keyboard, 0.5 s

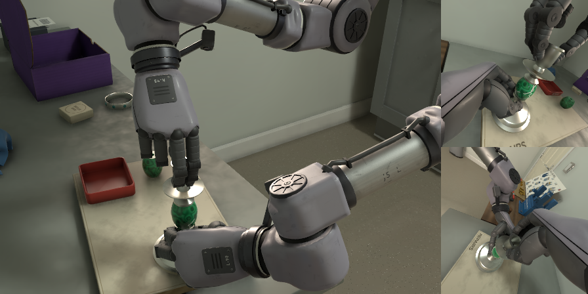R -53 394 584, 0 100 1, 28 1 -96, 21, tips 15 28 124, 22 66 125, 5 62 124, -11 40 60, -27 38 54. L -53 503 578, -32 50 80, 93 3 36, 16, tips 14 -29 124, 21 -57 125, 5 -63 126, -12 -43 56, -28 -40 51. Base. Camera 562, 0 52 85, 100 0 0

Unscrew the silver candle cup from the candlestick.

R> a1 q48 x14 thumb -2 -9 3 index 1 5 1 middle 0 4 1 ring 0 1 -2 little 0 1 -2 L> x15
